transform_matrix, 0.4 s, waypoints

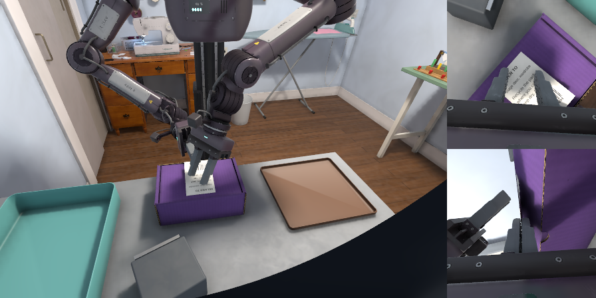R 475 -63 929, 92 34 -20, -20 -2 -98, 1. L 557 -55 947, 34 -36 -87, -75 -66 -2, 37. Base. Camera 1003 -33 1371, -79 8 -60, 9 100 1
right matrix: 0.338 -0.202 0.919 0.475 -0.940 -0.019 0.341 -0.063 -0.051 -0.979 -0.196 0.929; gripper: 0.001
left matrix: 0.566 -0.750 0.343 0.557 -0.657 -0.662 -0.361 -0.055 0.497 -0.021 -0.867 0.947; gripper: 0.037
base: 0.000 0.000 0.000

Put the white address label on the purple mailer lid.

right matrix: 0.348 -0.209 0.914 0.475 -0.936 -0.024 0.351 -0.063 -0.052 -0.978 -0.204 0.931; gripper: 0.012
left matrix: 0.568 -0.749 0.343 0.557 -0.653 -0.663 -0.367 -0.055 0.502 -0.015 -0.865 0.929
